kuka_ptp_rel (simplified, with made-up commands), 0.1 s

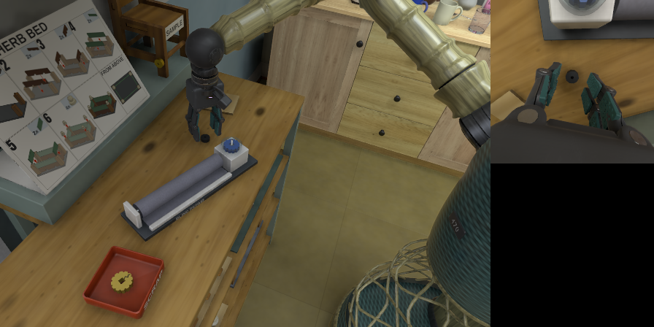R joints 125 45 53 97 113 77 -77, 779 -278 45, 0 0 -100, 88 48 0, 49. Torso joints 468. Camera 710 479 686, -5 -70 -71, -100 -1 8

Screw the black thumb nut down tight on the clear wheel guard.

PTP_REL {A1 -0.42, A2 -0.03, A3 -0.16, A4 0.09, A5 -0.30, A6 -0.50, A7 0.12}
